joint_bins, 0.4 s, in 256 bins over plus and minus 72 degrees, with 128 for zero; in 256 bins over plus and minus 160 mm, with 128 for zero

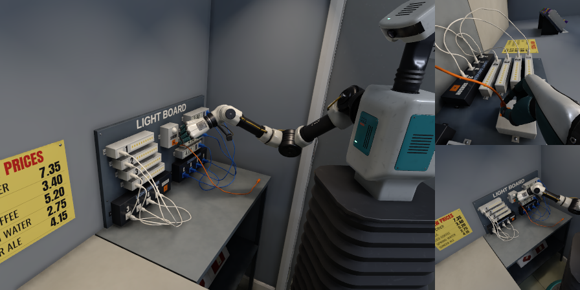R joints 23 37 95 56 -56 -73, 613 -402 243, 70 -28 -66, 48 87 13, 0, tips 15 37 124, 16 58 125, 7 45 62, -10 43 56, -22 42 51. Torso joints 457. Base. Camera 552 733 701, -8 -92 -38, -100 6 6

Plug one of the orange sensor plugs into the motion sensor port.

130 127 126 129 128 126 0 127 129 127 128 127 127 128 128 128 128 128 128 128 128 128 128 128 128 128
